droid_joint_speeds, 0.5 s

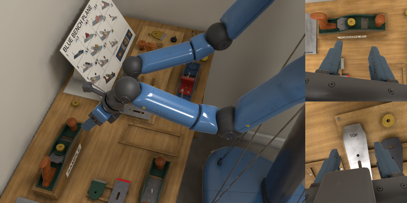R joints -18 30 55 -7 -74 34, 623 -65 65, 20 -5 -98, -25 -97 0, 66. L joints -5 25 90 0 -80 159, 695 162 254, 57 -5 -82, -38 -90 -21, 50. Torso joints 845. Base. Camera 456 839 1269, 4 -60 -80, -100 -6 0

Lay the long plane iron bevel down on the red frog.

[0.01, 0.15, -0.51, -0.01, 0.37, 0.02, 0.29, 0.00, 0.00, 0.01, 0.00, 0.00, 0.00, 0.47, 0.000, 0.000, 0.000, 0.000]
